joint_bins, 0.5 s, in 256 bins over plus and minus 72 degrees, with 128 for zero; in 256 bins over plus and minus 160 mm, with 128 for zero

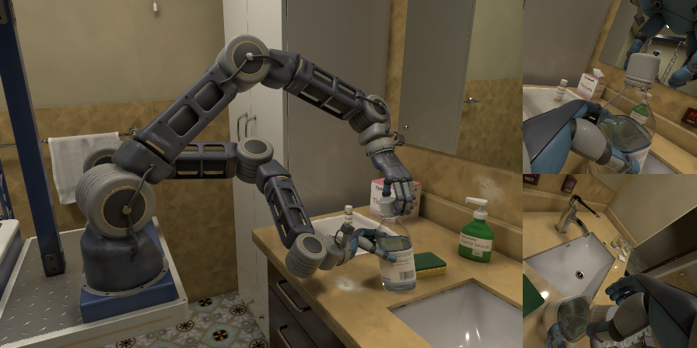R joints -14 45 -22 76 -24 65 104, 776 -233 207, 0 0 -100, -10 -100 0, 50, tips 13 8 105, 18 71 105, 4 70 105, -11 71 103. L joints -4 91 64 93 11 -98 15, 770 -225 99, 82 -51 -25, -55 -83 -9, 64, tips 13 4 105, 17 -73 105, 3 -72 105, -10 -70 102. Torso joints 548. Camera 208 -820 519, 37 88 -29, 92 -39 -3

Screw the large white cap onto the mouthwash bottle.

131 114 133 154 111 87 100 158 128 128 128 128 128 128 128 128 128 128 128 128 129 125 131 130 139 130 118 155 128 128 128 128 128 128 128 128 128 128 128 128 128
